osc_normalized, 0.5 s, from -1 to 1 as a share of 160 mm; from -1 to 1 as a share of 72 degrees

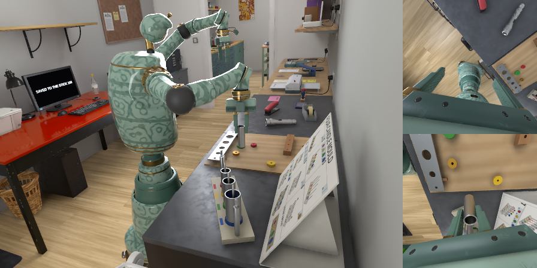R 348 -448 170, -8 -16 -98, 91 -41 -1, 27. L 474 111 368, 0 0 -100, 0 -100 0, 110. Base. Camera -3 -1360 569, 19 90 -38, 97 -24 -8

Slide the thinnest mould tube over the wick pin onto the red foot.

[-0.450, -0.469, 0.274, 0.000, 0.000, 0.000, 1.00, 0.000, 0.000, 0.000, 0.000, 0.000, 0.000, -1.00, 0.000, 0.000, 0.000]
